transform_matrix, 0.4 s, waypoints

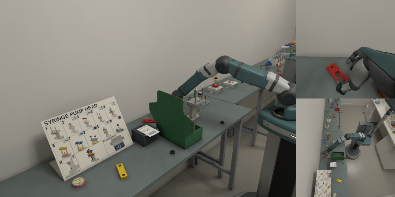R 446 -659 44, 57 -9 -82, -17 -98 -2, 34, tips 16 13 114, 16 80 114, 6 44 73. Base. Camera 1136 545 763, -44 -81 -39, -87 50 -4
matrix: 0.805 -0.174 0.567 0.446 -0.152 -0.985 -0.087 -0.659 0.573 -0.016 -0.819 0.044; gripper: 0.034; thumb: 0.016 0.013 0.114; index: 0.016 0.080 0.114; middle: 0.006 0.044 0.073
base: 0.000 0.000 0.000

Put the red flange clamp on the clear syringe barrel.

matrix: 0.801 -0.178 0.571 0.444 -0.150 -0.984 -0.096 -0.660 0.579 -0.009 -0.815 0.041; gripper: 0.025; thumb: 0.016 0.018 0.113; index: 0.015 0.074 0.112; middle: 0.006 0.044 0.070
